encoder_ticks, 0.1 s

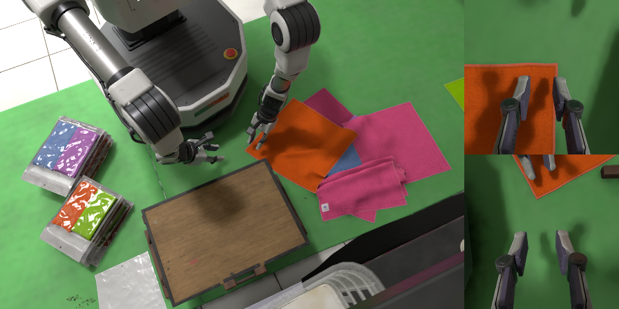R joints 79 -6 98 123 -49 -23, 389 -69 114, 12 66 -74, 98 -19 -1, 33. L joints 77 -11 88 134 -28 -20, 416 78 61, 8 -40 -91, -97 -24 2, 26. Torso joints 166. Camera 822 -259 1166, -35 20 -92, 58 81 -4
2951,1984,3161,3452,1493,1783,33,2930,1918,3048,3572,1732,1815,26,166

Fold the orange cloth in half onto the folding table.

2947,1959,3145,3465,1498,1798,33,2939,1987,3127,3632,1658,1746,30,166
